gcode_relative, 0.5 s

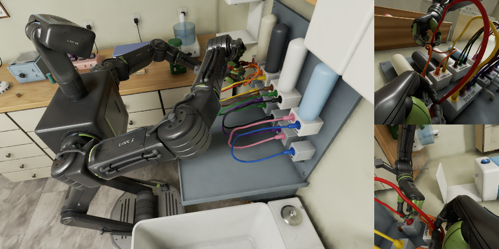R 574 123 266, 62 13 -77, 1 98 17, 0, tips 17 35 107, 19 51 108, 7 45 63, -10 44 56, -22 43 51. L 627 186 134, 66 -70 -27, 1 36 -93, 0, tips 18 -35 106, 19 -50 107, 6 -44 69, -10 -41 61, -22 -40 55. Base. Camera 329 -544 676, 2 70 -72, 99 -12 -9

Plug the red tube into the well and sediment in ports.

T1 G91 G1 X0.5 Y0.6 Z-0.3
T2 G91 G1 X0.4 Y0.0 Z0.0 A-0.2 B0.0 C0.0 S0.0
T2 M100 (thumb) 0.5 -3.1 -2.0
T2 M100 (index) 0.3 2.0 -2.1
T2 M100 (ring) 0.1 0.0 -1.2
